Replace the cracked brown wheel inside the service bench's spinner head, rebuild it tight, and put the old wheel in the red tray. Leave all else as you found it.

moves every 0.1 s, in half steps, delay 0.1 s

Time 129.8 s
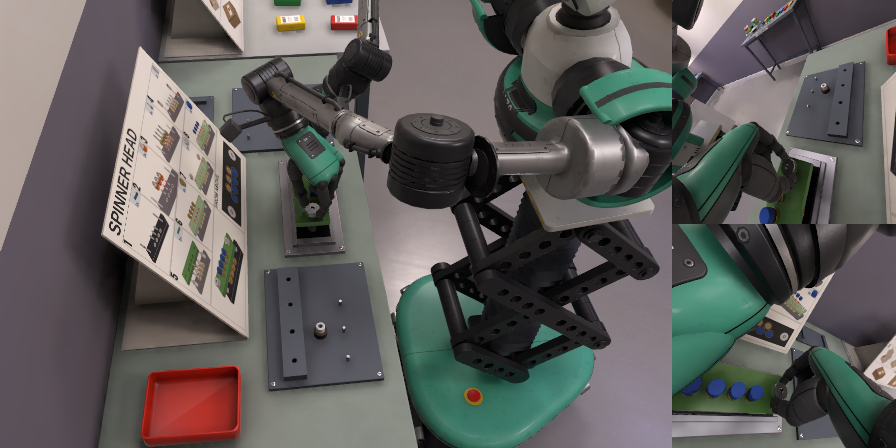C548 R488685465500600499404500527010t517529624i515564626m507545562r490543556l478542551e524606538 L493685426500600500423500563010t516470624i516436625m507455563r490457556l478458551e530621385

hold
Rt501508498i501491498 Lt502482495i502518494
R502498501500494500500t500503499i500496499 L501498498500496500500t501493498i501508498
R502498501500486500500t500499500i500501500 L501498498500486500500t500501500i501500500e500498500
R500498500500452500500e518502540 L500498500500450500500i500499500
R500496500500410500500t500498500i500501500 L500496500502410501500t501501500i500498500
R501496502500390500500t500498500i500501500e545514587 L500494500502386501500t501501500i500498500e511514457
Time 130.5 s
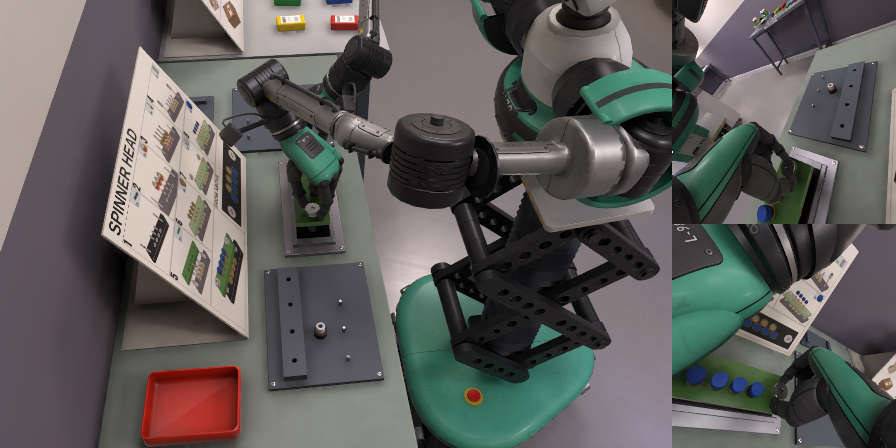C548 R488685465500600499401500511013t517528625i515566626m507545562r490543556l478542551e526606542 L493685426500600500414500550013t515472624i516435626m507455563r490457556l478458551e530622385

R501496502500390500500t500496500i500503500 L501496498502378501500t501502500i501497500
R500494500500400500500t500498500 L501496498502376501500i500498500e528500425
R500496500498414499500 L501496496504376501500m500501504r500501502l500501501
R498496499498422501500t499500500m500499505r500500503l500499501 L501494498504376501500t499501500m500502507r500500504l501502505e552492404
R498496499498424501500m500499506r500498506l500498505 L501496498504376501500i499500500m500502507r500501503l500501503
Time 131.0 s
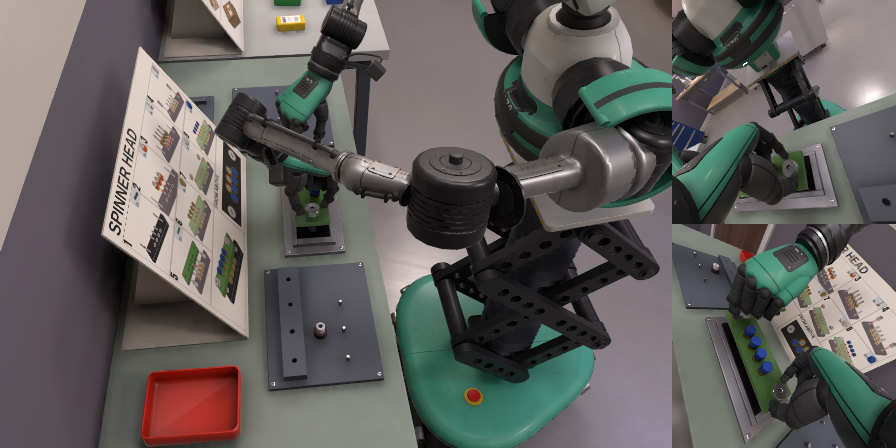C548 R488684465501600501430501428018t517525624i515569626m507545562r490543556l478542551e535609558 L493684426499600499415499448016t516474624i516432626m507455564r490457556l478458551e536623369

R500496500498422499500t498500500m500500506r500499504l500499504e489552510 L500496500504378501500m499500506r500502506l500501505e571484411
R499498502498420499500m500500502r500498505l501499506 L500496500504380501500m499500502r500502505l500501504
R499500504498412499500m500500502r500498504 L502498501503386503500m500500502r500500503e570464440
R499500502501402498500i500499499m500500502l501499504 L502500501503394503500m500500502r500500502l501501502
R500500500501394498500r500500502 L502498501503406503500r500500502
